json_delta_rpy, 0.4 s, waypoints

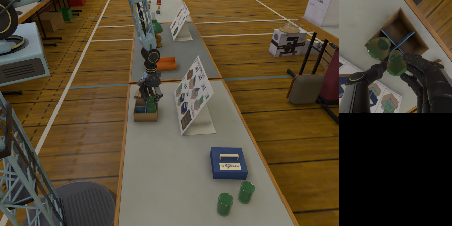R 639 158 96, -2 2 -100, -30 95 2, 48, tips 0 -34 176, 30 26 177, 0 38 178, -30 25 176. Base. Camera 208 -919 893, 35 70 -62, 89 -46 -1

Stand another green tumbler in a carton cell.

{"arm": {"position": {"x": 0.4, "y": 0.6, "z": -5.1}, "rotation": {"roll": 0.1, "pitch": -0.2, "yaw": 0.0}, "grip": 0.22, "thumb": {"thumb_x": 0.0, "thumb_y": 9.7, "thumb_z": -2.1}, "index": {"index_x": 0.0, "index_y": -0.7, "index_z": -0.1}, "middle": {"middle_x": 0.0, "middle_y": -13.7, "middle_z": -2.7}, "ring": {"ring_x": 0.0, "ring_y": -0.1, "ring_z": 0.1}}, "base": {"forward": 0.2, "left": 0.0, "turn_left": 0.0}}
